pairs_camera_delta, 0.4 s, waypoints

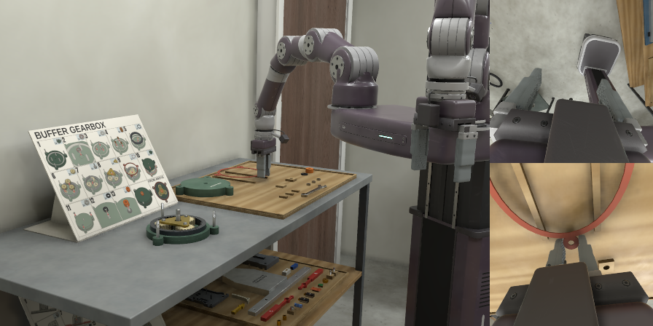R 66 35 2034, -1 98 20, 50 -17 85, 24. L 340 10 1008, -1 98 20, -42 -19 89, 94. Base. Camera 483, 1 -98 -20

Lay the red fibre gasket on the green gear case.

R: position x=+1 y=-18 z=-3 grip=-24 | L: position x=+0 y=+0 z=+0 | base forward=+0 left=+0 turn_left=+0.0
